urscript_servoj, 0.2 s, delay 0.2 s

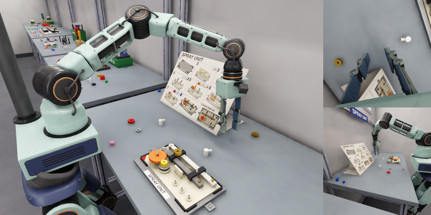R joints -16 63 -70 84 54 70 44, 542 -260 96, -4 -13 -99, -98 20 1, 43. Torso joints 379. Base. Camera -28 -667 525, 48 74 -47, 83 -55 -1
servoj([-0.2735, 1.0981, -1.2179, 1.4672, 0.9376, 1.2141, 0.7624])
rq_move(175)
set_torso([0.379])
set_base([0.000, 0.000, 0.0000])

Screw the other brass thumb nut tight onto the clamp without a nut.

servoj([-0.1844, 1.0860, -1.0866, 1.3209, 0.9191, 1.1079, 0.1793])
set_torso([0.380])
